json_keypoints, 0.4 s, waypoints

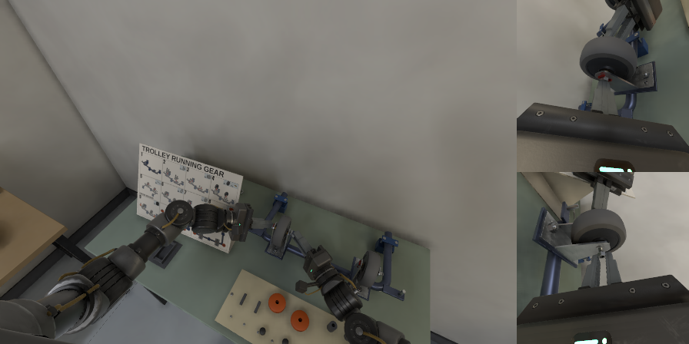R 505 -53 136, 80 60 0, 0 1 100, 12. L 535 42 136, 28 -88 -37, -55 17 -82, 0. Base. Camera 129 12 816, 68 10 -73, 15 -99 0
{"right": {"points": [408.6, -125.4, 136.4, 504.6, -53.4, 119.8, 504.6, -53.2, 151.8]}, "left": {"points": [501.5, 147.9, 180.6, 529.6, 43.5, 127.5, 540.5, 40.0, 143.9]}, "base": [0.0, 0.0, 0.000]}

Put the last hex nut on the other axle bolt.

{"right": {"points": [407.2, -127.5, 137.0, 502.8, -55.0, 126.6, 502.8, -54.9, 146.8]}, "left": {"points": [500.6, 145.1, 180.6, 528.0, 40.4, 127.8, 539.0, 36.9, 144.2]}, "base": [0.0, -0.2, 0.000]}
